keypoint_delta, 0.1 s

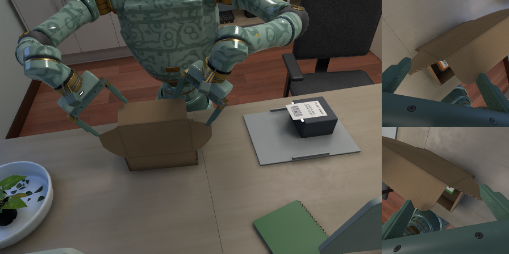R -270 513 570, 45 89 7, -66 39 -64, 108. L -37 516 582, -47 88 3, -72 -40 56, 108. Base. Camera 1510, -6 71 70, 100 8 0

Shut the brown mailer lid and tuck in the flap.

R499520502 L499520502 B500500500
